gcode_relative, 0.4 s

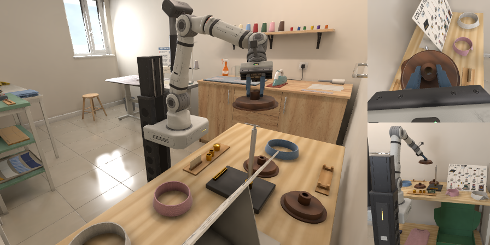R 559 -191 334, 24 -66 -71, -96 -27 -7, 33. Base. Camera 774 -897 500, -56 74 -36, 80 59 -3

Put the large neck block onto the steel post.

G91 G1 X34.3 Y-87.0 Z2.0 A-1.2 B3.6 C-2.6 S0.0
